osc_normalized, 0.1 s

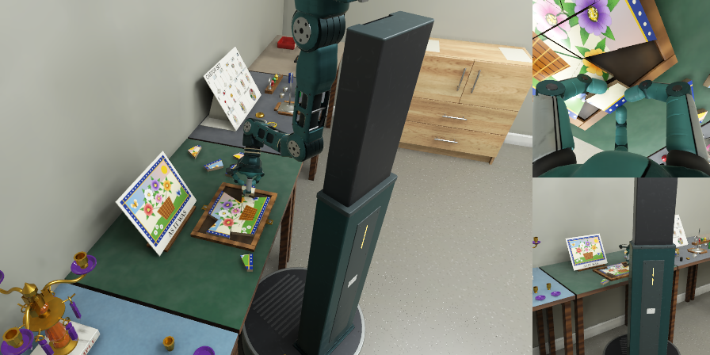R 325 36 39, 19 8 -98, 79 -61 10, 33, tips 0 -31 137, 12 7 131, -26 15 138. Base. Camera -512 751 952, 56 -55 -62, -69 -72 2

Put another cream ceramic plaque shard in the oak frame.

[0.001, 0.000, -0.007, -0.002, -0.006, -0.008, 0.75, 0.000, 0.000, 0.000, 0.000, 0.000, 0.000, 0.000, 0.000, 0.000, 0.000, 0.000, 0.000]
